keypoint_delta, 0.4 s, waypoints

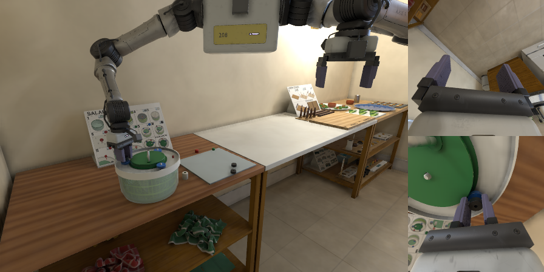R -309 336 763, 0 100 0, -46 0 -89, 25. L 347 53 560, 0 100 0, 98 0 -18, 94. Base. Camera 498, 0 32 95, 100 1 0

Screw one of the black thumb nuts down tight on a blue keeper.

R500500500507500513493500486 L500500500 B500500500
